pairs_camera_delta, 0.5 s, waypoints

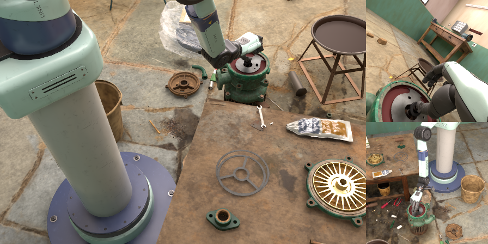R 258 -261 1291, 44 28 85, 62 -79 -6, 40, tips 15 19 125, 24 74 125, 7 74 126, -10 40 66, -22 39 60. Camera 1187, -6 -64 -77

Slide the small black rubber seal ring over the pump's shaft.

position x=+6 y=-3 z=+7 rotation rx=-8.0 ry=-6.8 rz=+6.3 grip=-1 thumb thumb_x=+0 thumb_y=+0 thumb_z=+0 index index_x=+0 index_y=+0 index_z=+0 middle middle_x=+0 middle_y=+0 middle_z=+0 ring ring_x=+0 ring_y=+0 ring_z=+0 little little_x=+0 little_y=+0 little_z=+0
